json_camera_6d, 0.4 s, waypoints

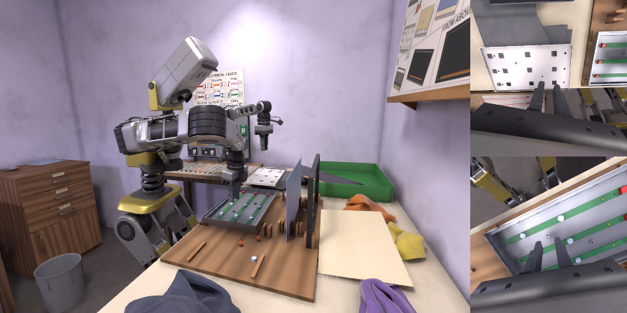R -4 158 880, -4 96 29, 56 -22 80, 25. L 151 -44 1187, 4 98 20, -61 18 -77, 18. Base. Camera 401, -4 -98 -20
{"right": {"position": [-0.004, 0.158, 0.880], "rotation": [-0.829, -0.198, 0.523, 0.558, -0.219, 0.801], "gripper": 0.025}, "left": {"position": [0.151, -0.044, 1.187], "rotation": [0.795, 0.095, -0.600, -0.606, 0.181, -0.774], "gripper": 0.018}, "base": [0.000, 0.000, 0.000]}

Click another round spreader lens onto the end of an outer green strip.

{"right": {"position": [0.002, 0.163, 0.833], "rotation": [-0.988, -0.013, 0.157, 0.157, -0.169, 0.973], "gripper": 0.025}, "left": {"position": [0.151, -0.044, 1.187], "rotation": [0.795, 0.095, -0.600, -0.606, 0.181, -0.774], "gripper": 0.018}, "base": [0.000, 0.000, 0.000]}
